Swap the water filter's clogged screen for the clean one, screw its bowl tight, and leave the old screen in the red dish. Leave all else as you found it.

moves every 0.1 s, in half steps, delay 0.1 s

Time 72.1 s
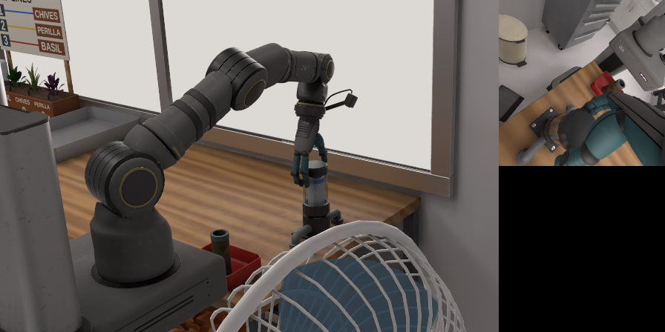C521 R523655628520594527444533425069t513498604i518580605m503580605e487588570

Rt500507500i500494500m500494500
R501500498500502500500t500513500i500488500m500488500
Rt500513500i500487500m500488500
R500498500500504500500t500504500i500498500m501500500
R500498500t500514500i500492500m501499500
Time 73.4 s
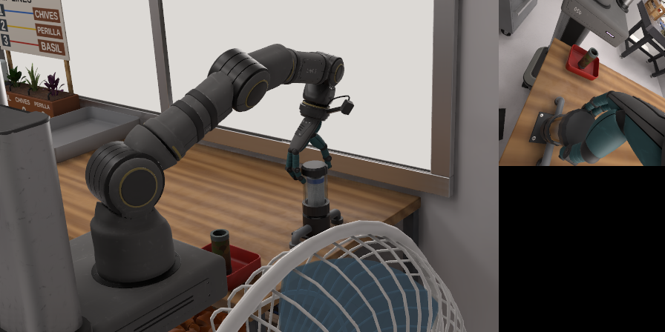C521 R523655628533594507408533479050t513508605i518572605m503571605e488588569

R502500507501660498500
R502500507501660498500
R503500505501660498500
R506500505501660498500
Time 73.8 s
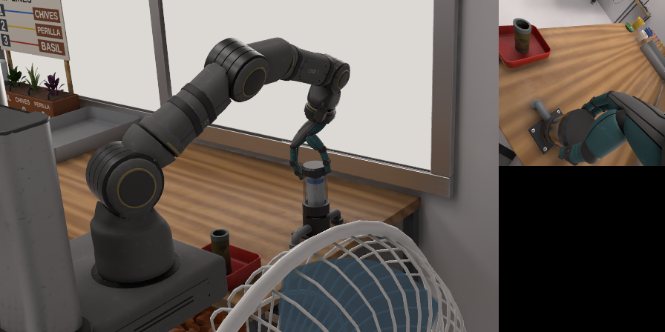C521 R523655628527594480424533556050t513508605i518572605m503571605e487582564

R506500505501658498500
R507500504498658499500t502532492i499478496m501490498
R506500502498658499500
R507500501498658499500
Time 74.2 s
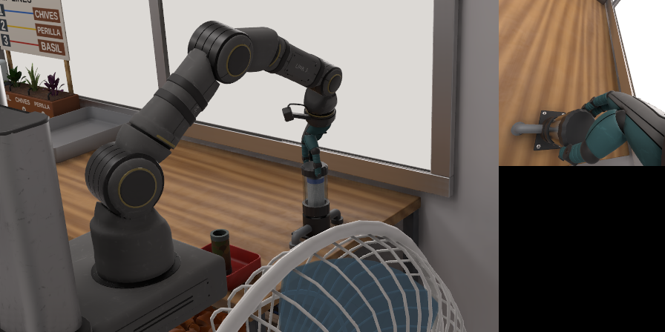C521 R523655628502594467492533594050t513508605i518571605m503571605e481573563

R507500498498658499500t503531493i499480497
R505500497498658499500t503531494m500491499
R505500497498658499500t503530494i498481498
R504500495498660499500t503529495i498482498m500492499
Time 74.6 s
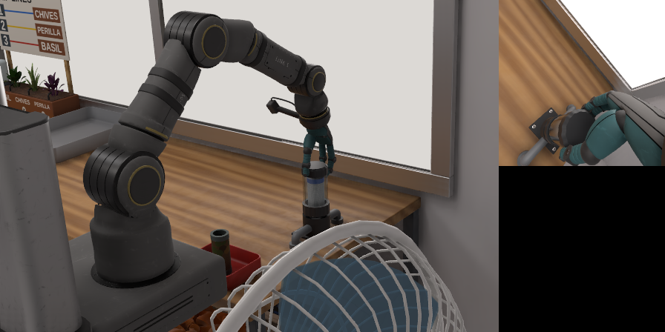C521 R523656628477594477566533568050t512508604i519571605m503571605e471569567

R502500494497660500500
R502500494499660502500
R501500493499658502500
R498500493499658502500t504530494i499480497m501491498
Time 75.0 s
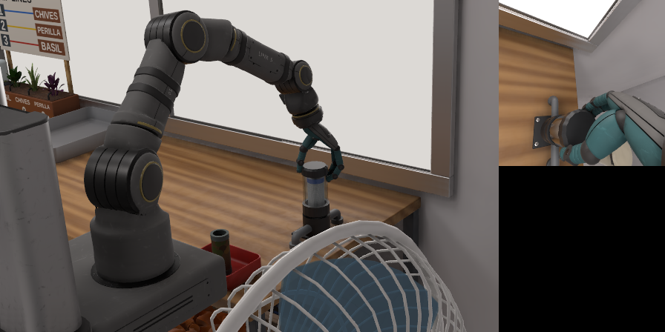C521 R523656628467594503594533495051t512508604i517572605m503571605e462570575

R498500493499658502500
R497500495497658503500t504531493i500479497m501490498
R495500496499658502500
R494500498499658502500t503533493i499478497
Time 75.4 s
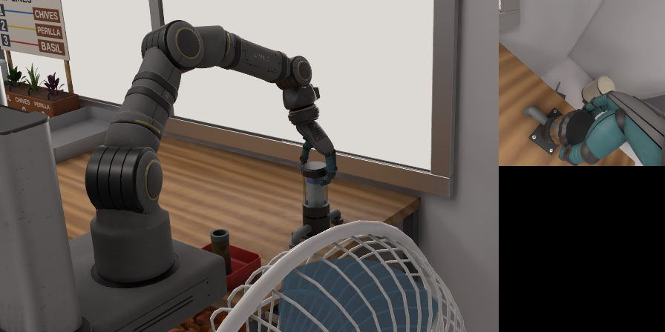C521 R523656628480594527558534426051t513508604i517572605m503571605e460577582

R493500499500660503500
R494500500500660503500
R494500500503658503500t503531493i499478497
R494500500502632501500
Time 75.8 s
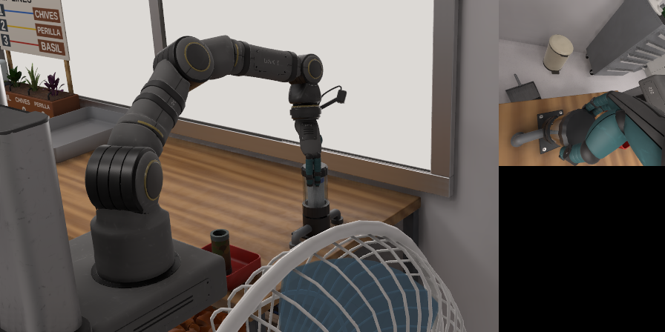C521 R523656628508594532482533407050t513509605i517572605m503571605e464585587

R496500502502586501500
hold
hold
R500500500503504500500t502530494i499479497m501490499
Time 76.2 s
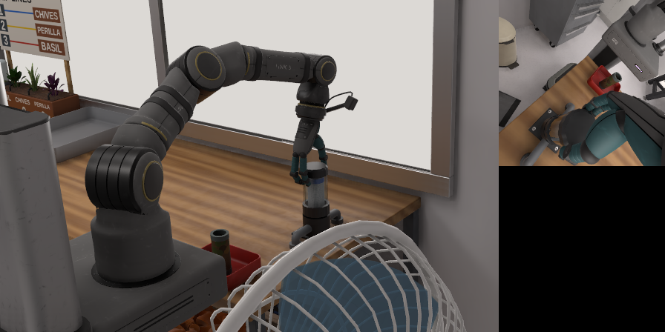C521 R523656628524595523434533432050t514508605i518572605m503571605e469590587

hold
hold
Rt501523496i499484498m501493499
R500500500501498498500t500508500i500495500m500498500
R500500500501496498500t500499500i500501500m500501500
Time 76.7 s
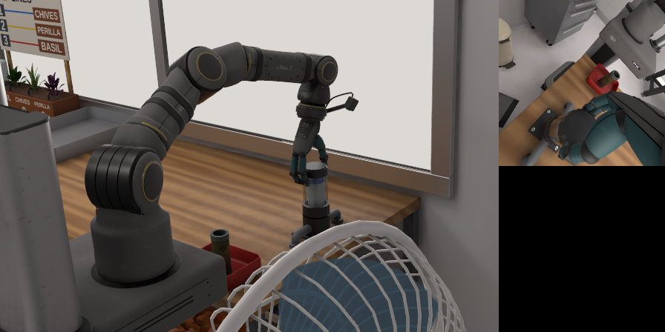C521 R523656628523595523433533434051t514508605i518572605m503571605e469590587

Rt500499500i500501500m500501500
R501500498501496498500t500499500i500502500m500502500
R501500498501488498500t500499500i500502500m500503500
R503498497501450498500t499494500i500506500m500506500
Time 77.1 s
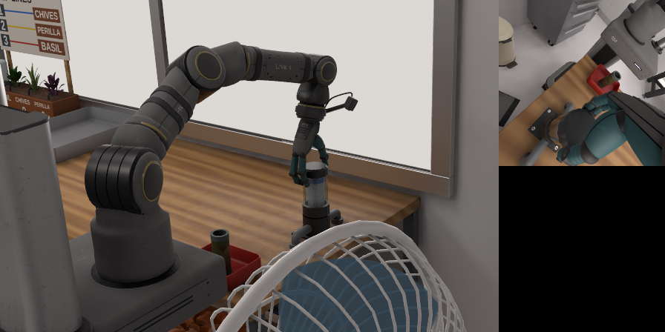C521 R523656628524594523434533432056t514505605i518574605m503573605e469589587

R504498498500404500500t499490499i500508500m500508500
R505498497500368500500t499493500i500505500m500505500
R507498498500350500500t499497500i500501500
R507498498500344500500t499501500
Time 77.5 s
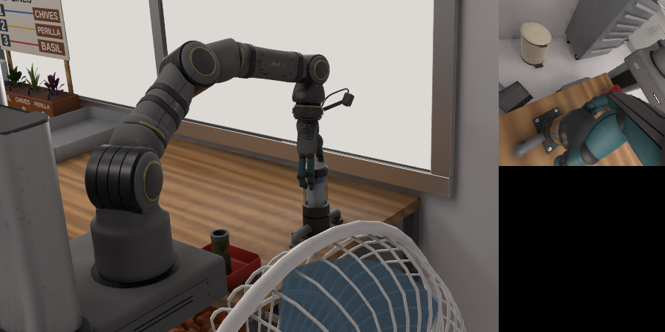C521 R523656628510594532473534410071t513497604i518581605m503580605e466587587

R507498501500340500500i500499500
R507500501498340499500
R506500502498340499500
R505500504498342499500
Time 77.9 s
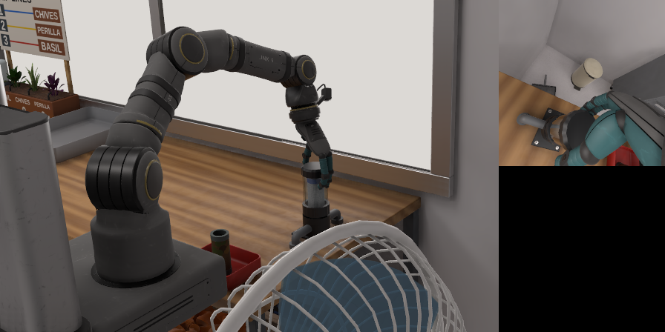C521 R523656628482594529550534420069t513498604i518580605m503580605e462579584

R503498505498342499500
R503498505498342499500
R500498506500342500500
R500498506500342500500
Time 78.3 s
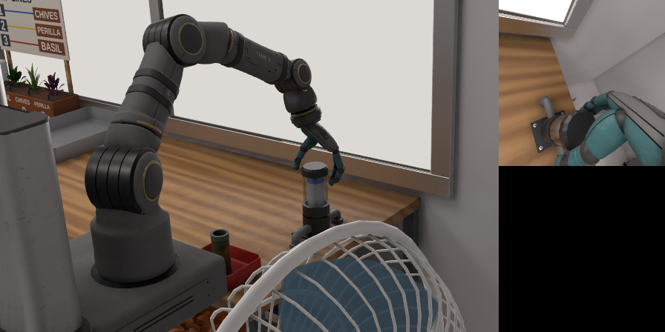C521 R523656628467594505593533485069t513498604i518580605m503580605e462572577

R499498504500342500500
R499498504501342498500
R497498503503342500500
R497498503502342501500
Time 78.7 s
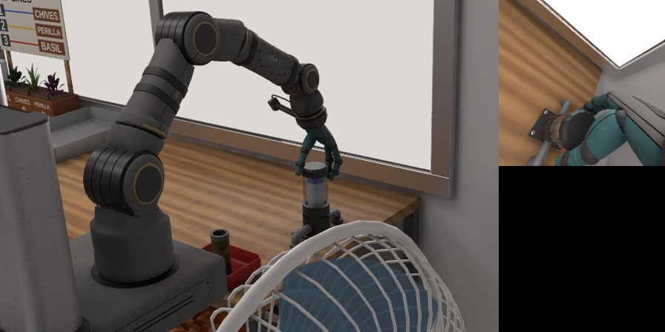C521 R523656628475594478572534560069t513498604i518580605m503580605e468569570

R496498502502342501500
R494498500502340501500
R494498500502340501500
R494498498502340501500
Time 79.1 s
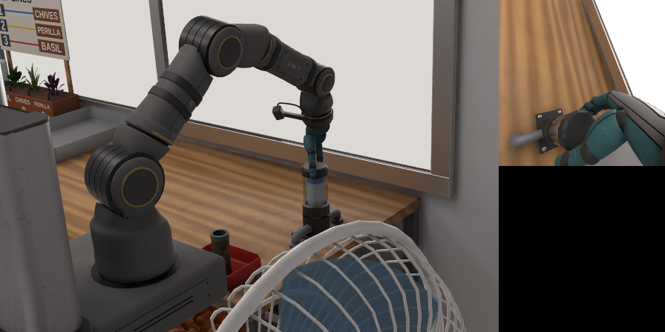C521 R523656628500594466502534594069t513498604i518580605m503580605e478572564

R495498496500342500500
R497500495500342500500
R498500493499342502500
R498500493499342502500
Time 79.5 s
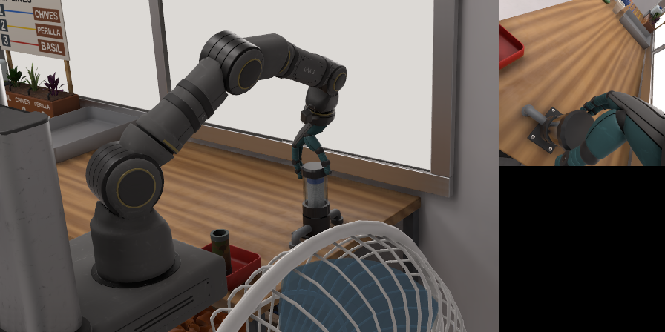C521 R523656628526594478430534563069t513498604i518580605m503580605e486579563

R498500493499342502500
R501500493500342500500
R501500493500342500500
R502500494500342500500
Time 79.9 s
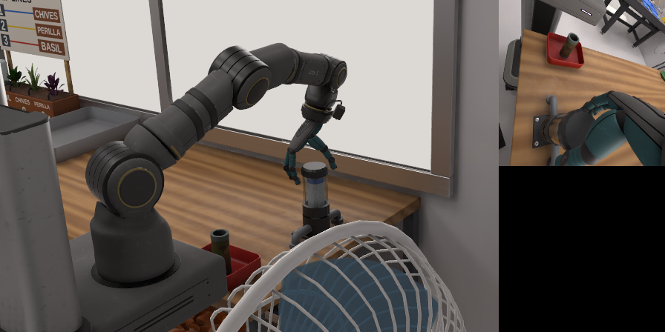C521 R523656628534594501406534499069t513498604i518580605m503580605e489587567

R504498495497350500500
R504498495497388500500
hold
R501500498500474500500
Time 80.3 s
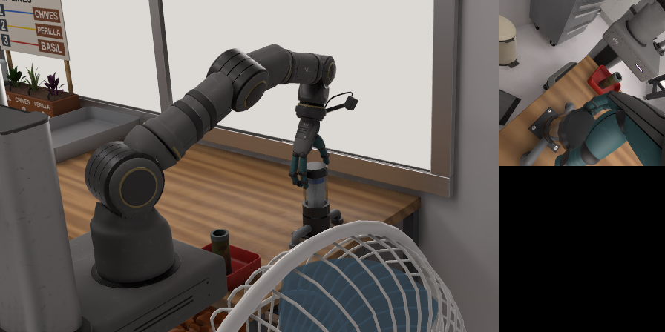C521 R523656628522594525439533428069t513498604i518580605m503580605e488589570

hold
hold
hold
Rt500507500i500495500m500494500
R500498500500502500500t500512500i500489500m500489500
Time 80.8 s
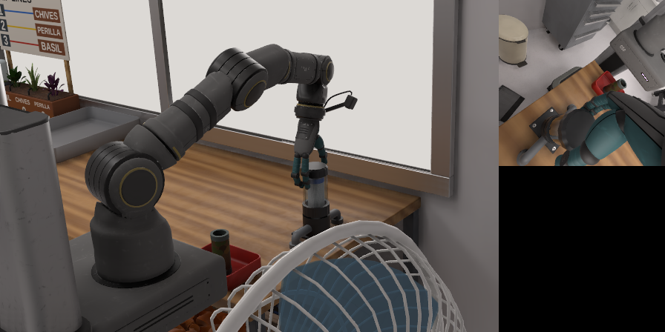C521 R523656628520594527444533424069t513498604i518580605m503580605e488588570

R500498500500504500500t500513500i500488500m500488500
Rt500504500i500498500m500499500
R500500500500504500500t501514499i499492500m501498499
R500500500500512500500t502526496i499484499m501493499
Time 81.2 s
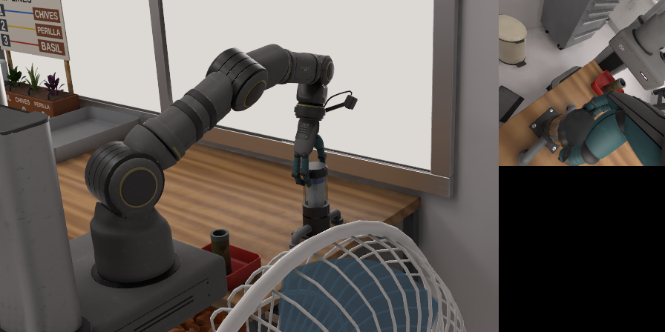C521 R523656628521594526443533425054t513506604i518573605m503573605e488588570

R497500500500552500500t503532493i499479497m500490498
R496500502500598500500
R497500503503636500500t503533492i499476496m500487498
R496500505503656500500m501488498
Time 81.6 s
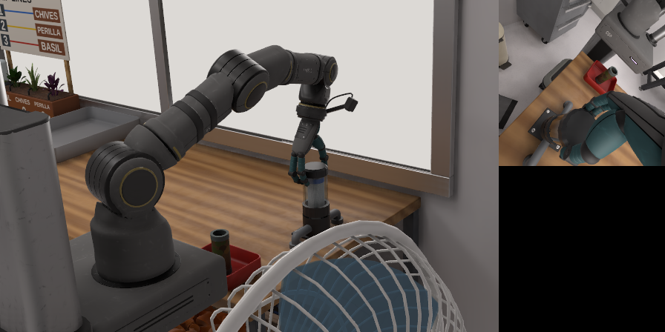C521 R523656628527594519424533445050t513509604i518572605m503571605e488589571

R498500506503662500500
R499500507500664500500i499477496
R502500507500664500500t503533492i499478496m500489498
R502500507501664498500t503532493i499479497
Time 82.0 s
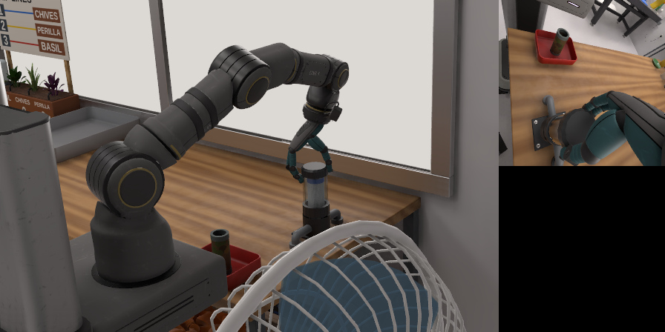C521 R523656628532594492408533521050t512508604i518571605m503571605e489586567

R503500505501666498500t503531493i499480497m500490499
R503500505501666498500
R505500504500664500500t503530494i499481498m501491499
R506500502500664500500
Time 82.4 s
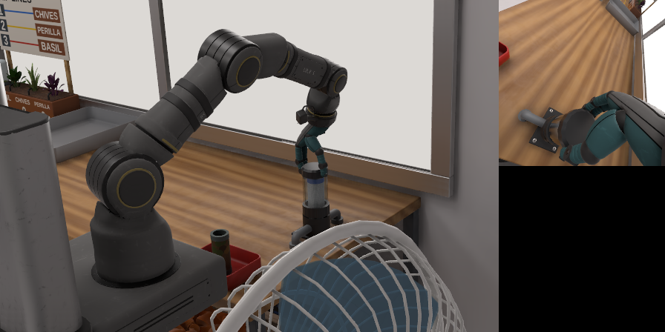C521 R523656628518594472449533580050t512508604i518571605m503570605e486578563

R506500502498664499500
R506500500498664499500
R506500500498664499500
R505500497498662499500
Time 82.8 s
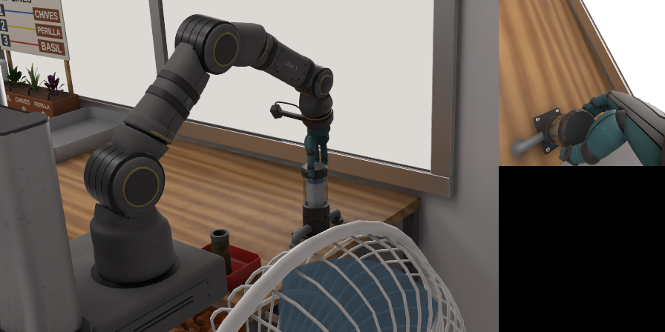C521 R523656628486594470539533586050t512508604i518572605m503571605e477571564

R505500497498662499500
R504500495498664499500
R504500495498664499500
R501500496498664499500
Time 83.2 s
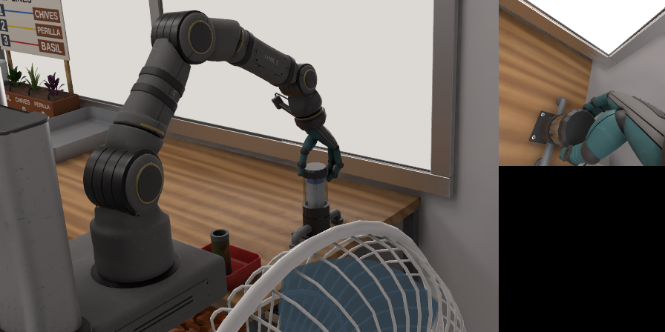C521 R523656628468594492591533526050t512508604i518572605m503571605e466569571

R500500494499664502500t504531493i499480497m501490498
R500500494499664502500
R498500496499664502500
R495500496499664502500
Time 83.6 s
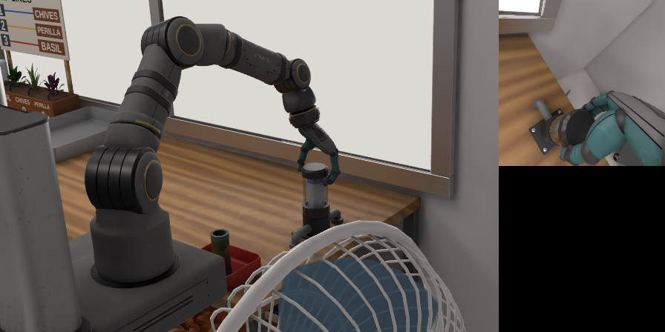C521 R523656628473594520577533446050t512508604i518572605m503571605e461574579

R495500496499664502500
R494500498502660501500
R496500499502642501500t505529494
R496500499502622501500
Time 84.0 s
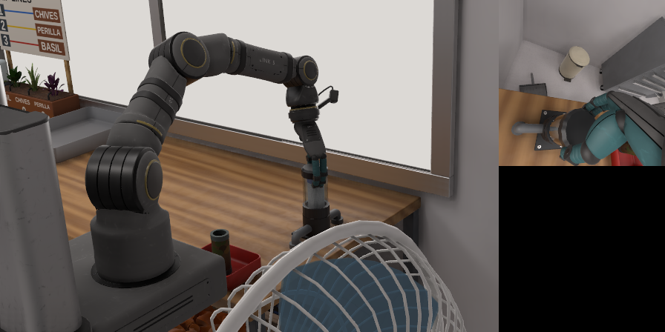C521 R523657628498594533509533406050t512509604i518572605m503571605e462582586

R497500500502596501500
R497500500502578501500
R498500499503562503500
R497500500503552503500
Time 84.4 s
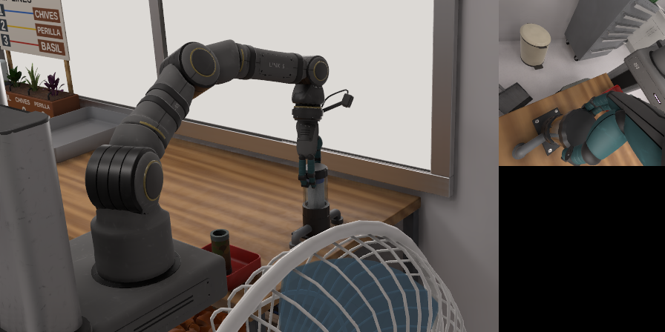C521 R523657628515594529460533414050t510509604i519572605m504572605e466588587

R498500499503544503500t508528495i498481498m499489499
R497500500503538500500t512528495
R497500500503536500500t515528495
R497500500503532500500t517528494
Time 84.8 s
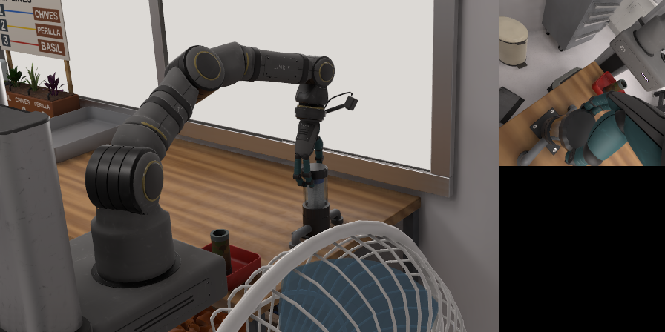C521 R523657628520595525444533424050t505509604i521571606m505572605e468589587

R499500502504526501500t519529494i495482497m498488498
R500498500500498500500t521529494
R501498498t523529494i494482497
hold
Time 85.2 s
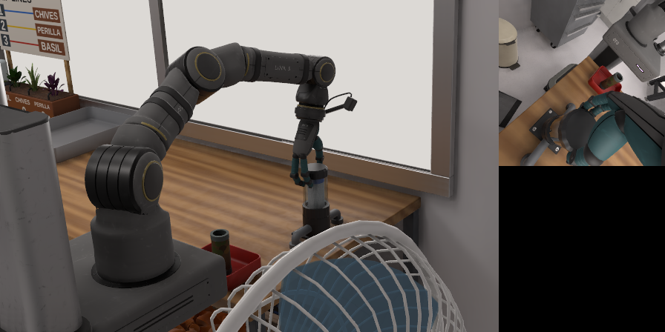C521 R523657628523595523438532429049t504509603i522571606m503572605e468590587

hold
hold
R503500497504502501500t516525496m500492499
R503500497504498501500t508510500i497493500m500497500
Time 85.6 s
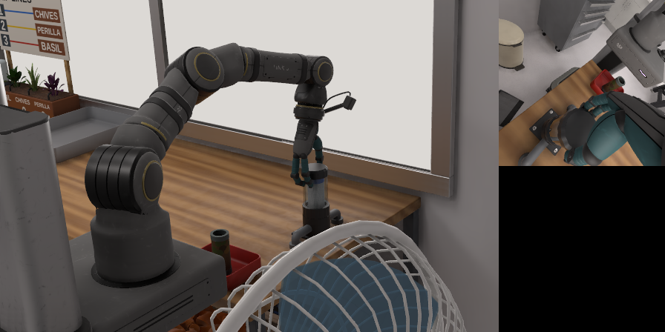C521 R523657628523595523441532426049t506509604i522571606m502571605e468590587

R503500497504492501500t500499500i500501500m500501500
R503500497503490500500
R503498497502488501500t501499500i500502500m500502500
R503494497502488501500t501499500i500502500m500502500
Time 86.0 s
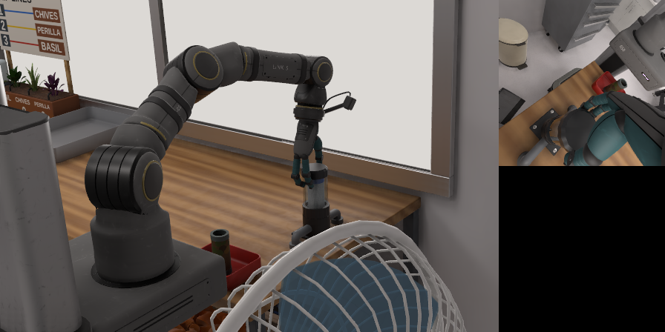C521 R523657628521594525444533424053t505506604i522572606m502572605e468589587

R503476497502482501500t502496500i500505500m500505500
R503452497502474501500t505489500i498510500m501510500
R501416493503460503500t507484500i497511500m501514500
R494392485503446503500t505486499i497509499m501512500
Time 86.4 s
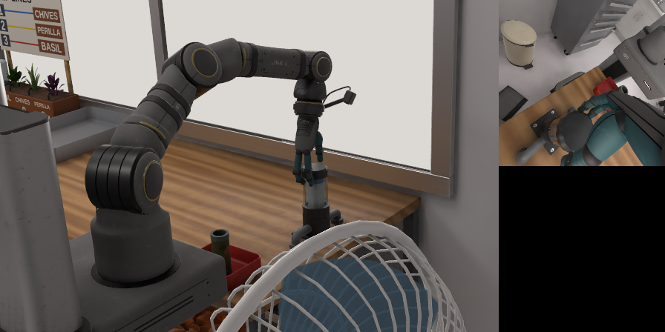C521 R523653627518594528452533418068t508499604i521581606m502580605e467588587

R475390461503432503500t503493499i498506499m501507500
R450406435502420501500
R427430413499414502500t501500500i499504499
R418448402499412502500
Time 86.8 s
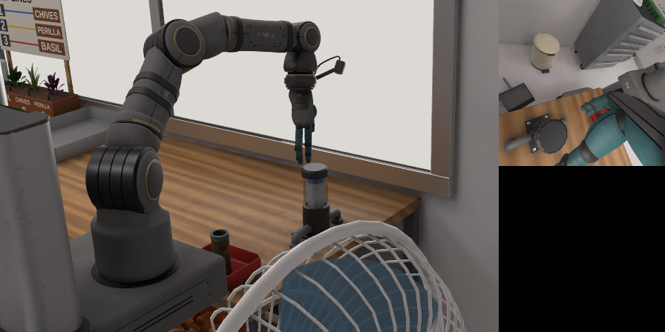C521 R519637622506594534484534407081t512489603i519587605m503589606e461576581

R424464410497424500500
R438476427500438500500
R460486454497460500500
hold
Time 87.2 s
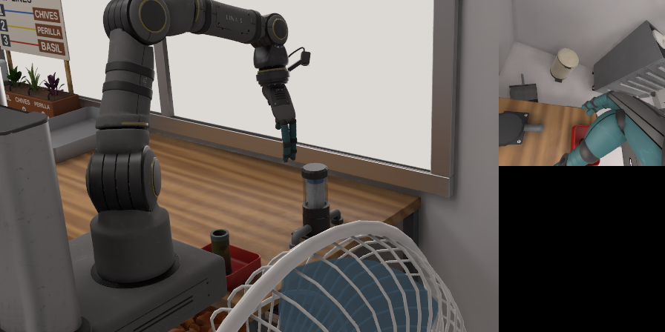C521 R507631610494594534518534408081t512489603i518589604m503589606e449559564

hold
R500500497
R501500498500500500500
R501500498
hold
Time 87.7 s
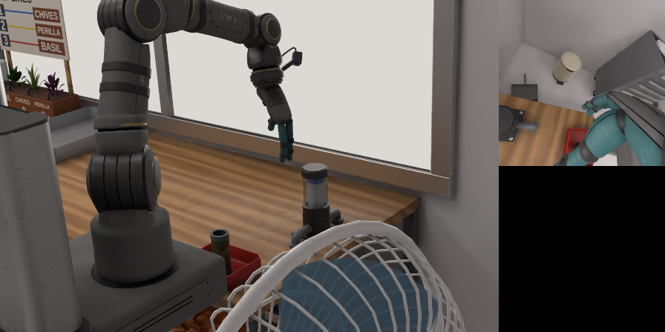C521 R505630607491594532527533410081t513489603i518589604m503589606e447557560

hold
hold
hold
hold
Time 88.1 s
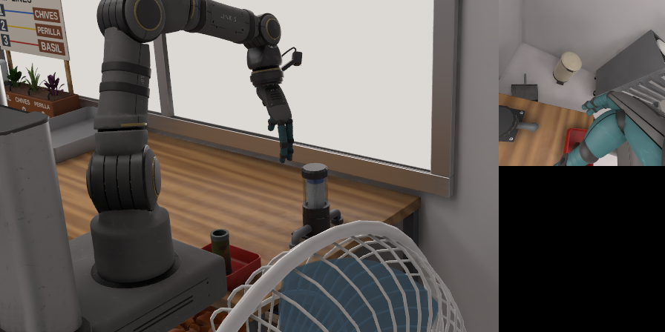C521 R505630607491594532527533410081t513489603i518589604m503589606e447557559

hold
hold
hold
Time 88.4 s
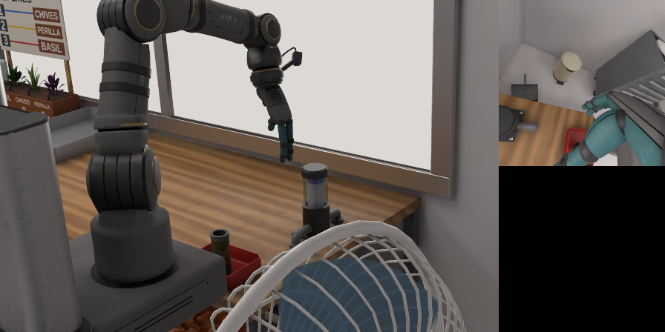C521 R505630607491594532527533410081t513489603i518589604m503589606e447557559

hold
hold
hold
hold
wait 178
done
